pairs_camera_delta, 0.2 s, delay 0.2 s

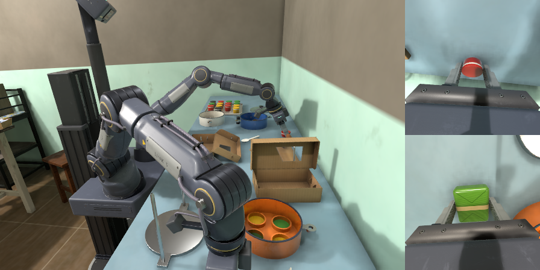R 45 291 439, 6 93 37, 19 -38 90, 69. L 403 -13 1128, 48 83 29, 11 -38 92, 45. Base. Camera 457, -6 -92 -38

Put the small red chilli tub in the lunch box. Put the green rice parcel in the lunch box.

R: position x=+1 y=+0 z=+0 rotation rx=+0.1 ry=+0.0 rz=+0.0 grip=-6 | L: position x=+0 y=+0 z=-1 rotation rx=+0.1 ry=-0.1 rz=+0.3 grip=-6
